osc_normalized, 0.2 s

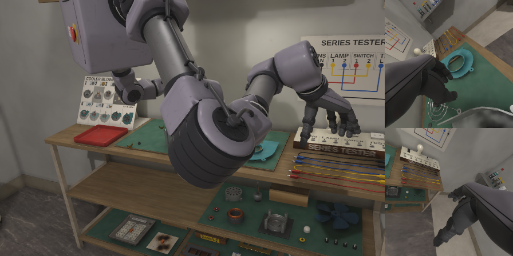R 380 -361 334, 0 0 -100, 100 0 0, 96, tips 15 -12 123, 26 105 124, 5 106 125, -16 106 122, -40 102 103. L 492 311 135, 3 0 -100, -63 78 -2, 31, tips 15 -24 124, 22 -69 126, 5 -70 125, -11 -40 66, -27 -37 60. Base. Camera -197 -837 667, 41 83 -38, 88 -47 -8

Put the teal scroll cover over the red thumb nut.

[0.000, 0.000, 0.000, 0.000, 0.000, 0.000, -1.00, 0.000, 0.000, 0.000, 0.000, 0.000, 0.000, 0.000, 0.000, 0.000, 0.000, 0.000, 0.000, 0.000, 0.000, 0.000, 0.000, 0.000, 0.000, 0.000, 0.000, 0.000, 0.38, 0.000, 0.000, 0.000, 0.000, 0.000, 0.000, 0.000, 0.000, 0.000, 0.000, 0.000, 0.000, 0.000, 0.000, 0.000, -0.018, 0.181, -0.143]
